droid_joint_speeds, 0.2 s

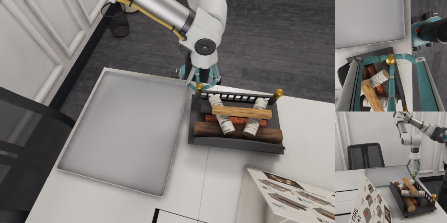R joints 129 22 -126 120 -72 58 130, 379 -16 108, 0 0 -100, -68 73 0, 22, tips 0 -18 198, 15 7 199, -14 11 199. Torso joints 262. Base. Camera 792 -65 694, -45 -10 -89, -9 99 -7

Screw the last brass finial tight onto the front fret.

[-0.03, 0.02, 0.03, -0.01, -0.01, 0.02, -0.18, 0.91, 0.000, -0.111, 0.040, 0.141, 0.055, 0.055, -0.125, 0.111, 0.065, 0.000, 0.000, 0.000, 0.00]
